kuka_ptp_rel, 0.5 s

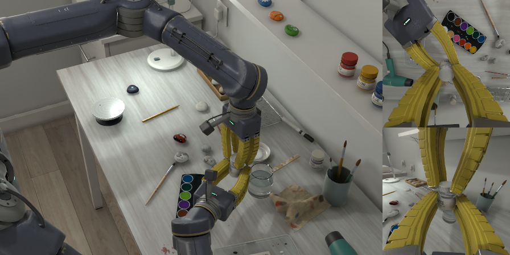R joints 44 35 -84 105 -42 -43 -63, 625 -15 163, 81 58 -2, 58 -81 -2, 34. L joints 87 12 -98 80 120 -96 104, 624 -16 202, -4 -3 -100, -13 99 -2, 24. Camera 128 -846 1168, 30 68 -67, 91 -41 -1

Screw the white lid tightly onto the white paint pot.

R: GRIP(24.3)
L: PTP_REL {A1 0.32, A2 -0.15, A3 -0.69, A4 0.85, A5 -1.45, A6 0.01, A7 1.21}
L: GRIP(3.2)
